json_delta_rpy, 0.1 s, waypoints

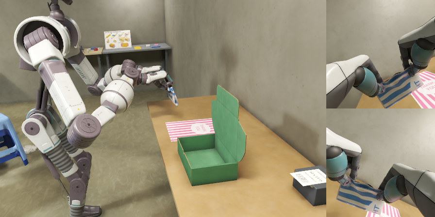R 649 -66 214, 58 20 -79, 81 1 59, 0, tips 20 47 155, 25 67 156, 8 55 83. L 644 51 212, 59 -18 -79, -80 -2 -59, 0, tips 21 -45 154, 25 -64 155, 9 -56 79. Base. Camera 428 -1555 666, 11 93 -36, 99 -14 -5

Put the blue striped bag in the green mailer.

{"right": {"position": {"x": 0.9, "y": -0.4, "z": -0.7}, "rotation": {"roll": 0.4, "pitch": -0.3, "yaw": -0.1}, "thumb": {"thumb_x": 1.4, "thumb_y": 9.5, "thumb_z": -2.4}, "index": {"index_x": 1.3, "index_y": -9.7, "index_z": -2.9}, "middle": {"middle_x": 0.0, "middle_y": 0.0, "middle_z": -0.8}}, "left": {"position": {"x": 0.9, "y": -0.4, "z": -0.6}, "rotation": {"roll": 0.0, "pitch": 0.1, "yaw": 0.0}, "thumb": {"thumb_x": 1.0, "thumb_y": -13.4, "thumb_z": -3.8}, "index": {"index_x": 2.0, "index_y": 12.2, "index_z": -4.1}, "middle": {"middle_x": 0.0, "middle_y": -0.5, "middle_z": 0.4}}, "base": {"forward": 1.2, "left": -36.9, "turn_left": 0.0}}
